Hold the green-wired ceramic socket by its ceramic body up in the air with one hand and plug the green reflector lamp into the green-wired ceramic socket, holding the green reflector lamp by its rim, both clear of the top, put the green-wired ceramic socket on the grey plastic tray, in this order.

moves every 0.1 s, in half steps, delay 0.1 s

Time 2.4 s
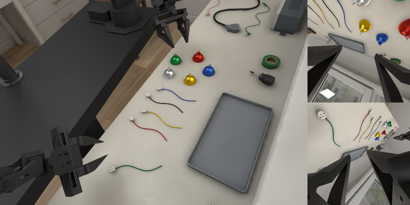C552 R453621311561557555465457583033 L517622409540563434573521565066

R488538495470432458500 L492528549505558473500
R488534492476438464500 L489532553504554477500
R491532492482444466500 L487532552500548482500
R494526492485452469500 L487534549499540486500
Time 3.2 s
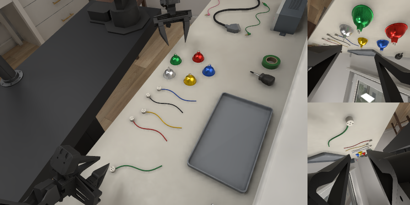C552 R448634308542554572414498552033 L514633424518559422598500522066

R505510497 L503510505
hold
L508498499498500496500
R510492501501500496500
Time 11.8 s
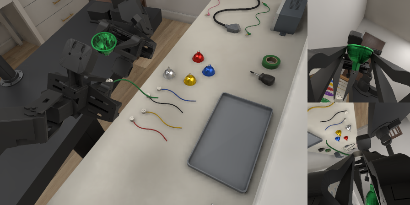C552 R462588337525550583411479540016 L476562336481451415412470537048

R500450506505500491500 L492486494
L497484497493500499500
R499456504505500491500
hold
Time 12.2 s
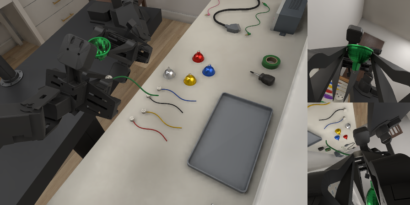C552 R462586337525550583411478540016 L474563334480449416411472537048

hold
L501484498493498499500
L504490495492498501500
L506500492490494502500
L506510492490494505500
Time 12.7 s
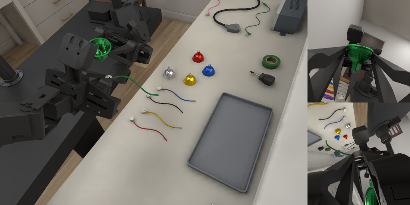C552 R462586337525550583411479540016 L474564334481449416411473537048

L504514493489492507500
R499460504 L502516494489492507500
L501514496489492504500
L498510499489494504500
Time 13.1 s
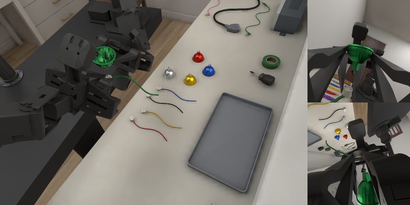C552 R462586337525550583411479540016 L475569332486446417411471534048

L500504500
L499498502492496503500
hold
L498488499
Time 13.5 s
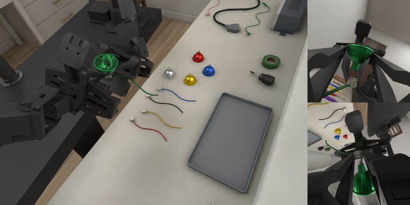C552 R462586337525550583411479540016 L475573332489444418410470532048

hold
hold
hold
hold
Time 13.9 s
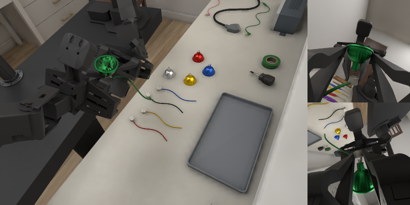C552 R462586337525550583411479540016 L475574332490444418410469531048

hold
hold
R499468502 L500480500493500499500
R499474502502500494500
R498476499 L502480501
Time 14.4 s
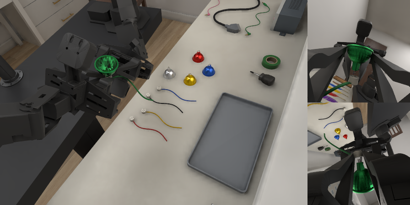C552 R462586337525549583411479540016 L475574332490444418410469532048

R498478499 L500482503493500499500
hold
R498480499 L500484503493500499500
L502486501493500499500
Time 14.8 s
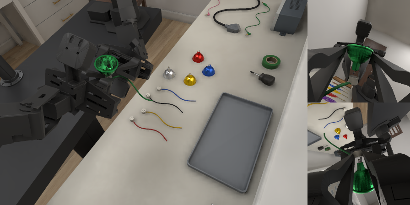C552 R462586337525550583411479540016 L475574332490443418410470532048

hold
R498478499502500494500 L502484501
hold
hold
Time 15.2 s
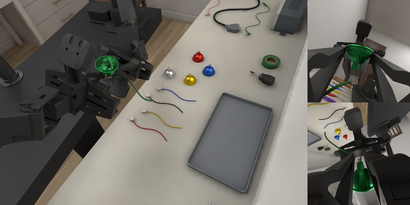C552 R462586337525550583411479540016 L475574332490443419410470532048

R500476500501500496500
hold
hold
hold
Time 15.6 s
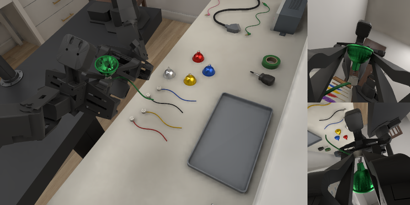C552 R462587337525550583411479540016 L475574332490443419410470532048

hold
R503468503504500493500 L502474501493500499500
R505464504 L502470501491500498500
R506462505506500492500 L502468501
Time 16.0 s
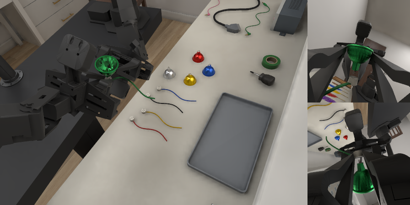C552 R462587337525551583411479540016 L475574332490443419410470532048

R506462505
R505464504
R506464502504500493500
hold
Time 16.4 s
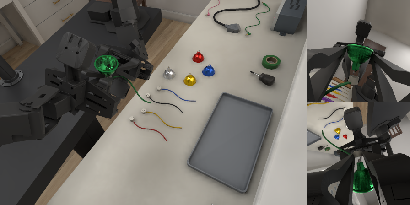C552 R462586337525550583411479540016 L475574332490442419410470533048

hold
R502468501
hold
hold
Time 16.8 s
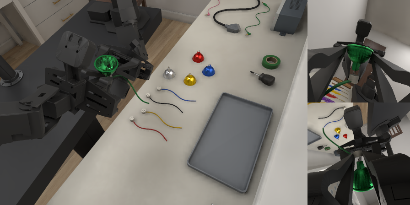C552 R462585337526549583410480540016 L475574332490442419410470533048

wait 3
R502472501 L500474506
R499474502 L500476506
hold
R499476502 L502478507
R497476500 L502480507
R497476500503500497500
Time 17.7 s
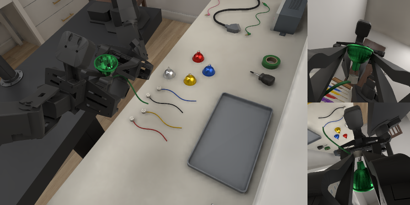C552 R462585337526549583410480539016 L475573332490442420410470533048

L500482506496500499500
L500482506
hold
hold
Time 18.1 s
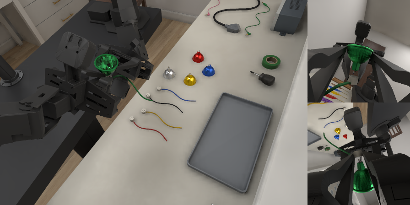C552 R462585337525550583411479540016 L475573333490441420410470533048

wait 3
R502470501505500494500
L500482506
hold
R502472501
hold
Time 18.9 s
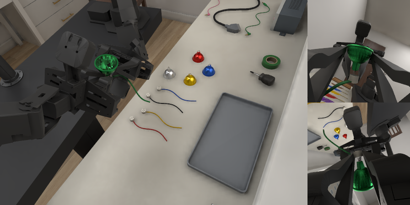C552 R462585338525549583410479539016 L475573333490442419410470533048

hold
hold
R502474501
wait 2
R503472503
R505468504
R505468504504502493500
R505466504 L499484504497500500500
R506460502505502491500 L495492503
R506454500506502490500 L487504500500502500500
R508446497 L480514496503504500500
R510440495508502488500 L474524494506506500500
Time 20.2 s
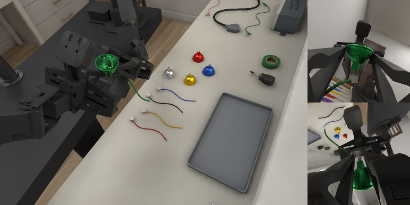C552 R462585338526549583411479540016 L475573333490441420410470533048

R511440493 L474526494
hold
L475524492
L477524493
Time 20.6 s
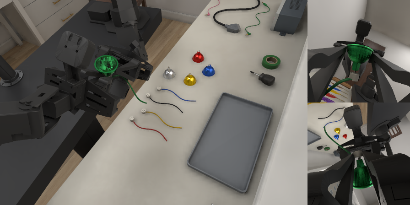C552 R462585338525550583410480539016 L475574333490442420411470533048

L477522493
hold
R515436495
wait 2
R511444496509504489500 L483512496503504500500
R507452498508502491500 L488502498500502500500
R504460498505502491500 L493494499498502499500
R501464498504502493500 L496488502496500499513
R500466500 L497488503
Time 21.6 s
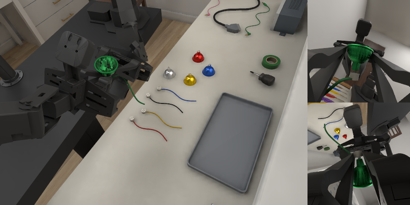C552 R462585338525550583410480539016 L475575333490441420411470533048

hold
R500466500
R499466502505500494500 L499486502
L499482502496500499500
